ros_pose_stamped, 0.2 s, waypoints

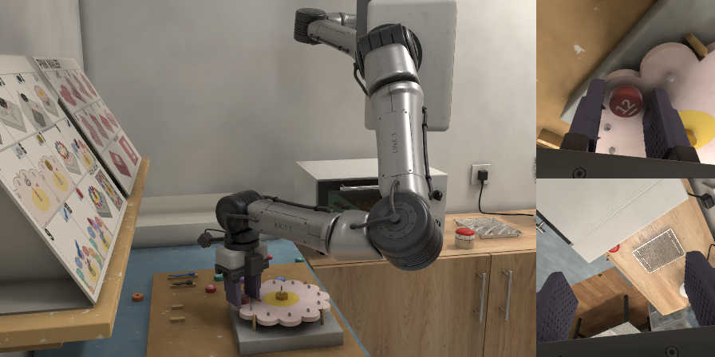R 48 -622 488, 0 0 -100, 0 -100 0, 94. L 296 379 89, 0 -1 -100, -55 -83 1, 36. Base. Camera -22 1325 542, 26 -94 -21, -96 -27 -1
right_pose: {position: {x: 0.0477, y: -0.6224, z: 0.4878}, orientation: {x: 1.000, y: 0.000, z: 0.000, w: 0.000}}
right_gripper: {position: 0.0940}
left_pose: {position: {x: 0.2957, y: 0.3785, z: 0.0886}, orientation: {x: 0.958, y: -0.288, z: 0.000, w: 0.004}}
left_gripper: {position: 0.0360}
base: {forward: 0.0000, left: 0.0000, turn_left: 0.000}

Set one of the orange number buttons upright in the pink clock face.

right_pose: {position: {x: 0.0479, y: -0.6224, z: 0.4880}, orientation: {x: 1.000, y: 0.000, z: 0.000, w: 0.000}}
left_pose: {position: {x: 0.2960, y: 0.3781, z: 0.0885}, orientation: {x: 0.958, y: -0.288, z: 0.000, w: 0.002}}
